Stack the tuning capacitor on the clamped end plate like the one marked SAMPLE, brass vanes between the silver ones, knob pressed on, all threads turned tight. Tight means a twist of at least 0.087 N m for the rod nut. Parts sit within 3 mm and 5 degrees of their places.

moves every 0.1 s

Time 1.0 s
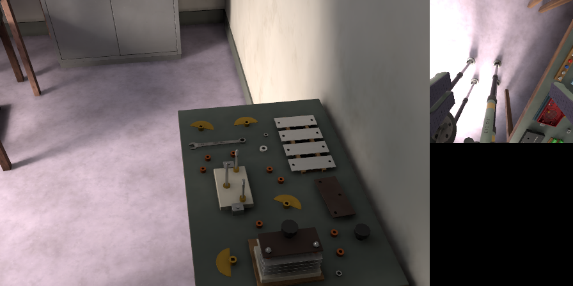C543 R405613387500600500543500410120e391585470

hold
B503500500
B511500498
B523499496
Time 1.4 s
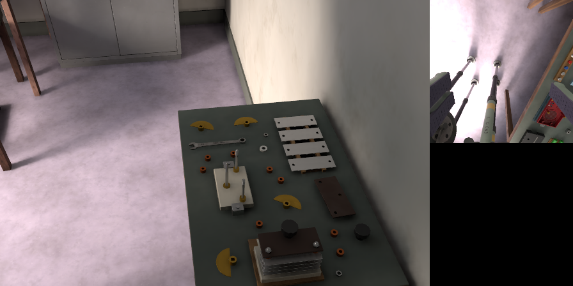C543 R407612388500600500543500410120e393585470

B536499494
B547499493
B555499492
B561498491
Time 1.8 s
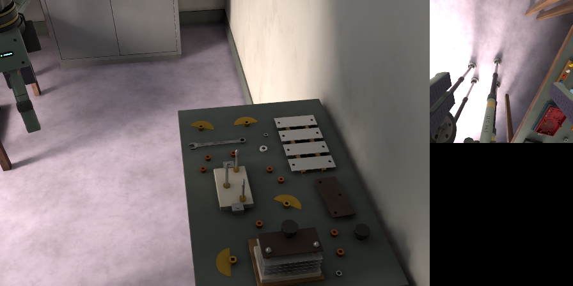C543 R426613393500600500541500409120e410585476

B567498489
B569498489
B571498489
B569498490
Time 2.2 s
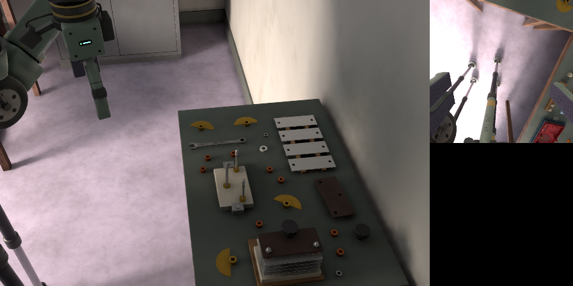C543 R452613401500600500538500408120e439585483

B564498490
B557498491
B551499491
B541499493
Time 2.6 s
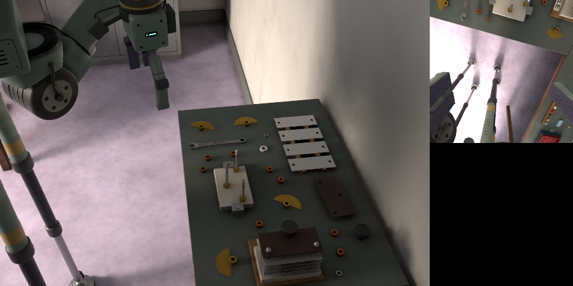C543 R474613406500600500536500407120e464585489

B530500495
B518500498
hold
hold
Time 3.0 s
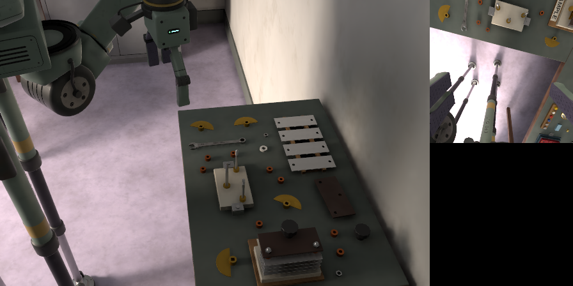C543 R480613408500600500535500406120e472585492

hold
hold
hold
hold
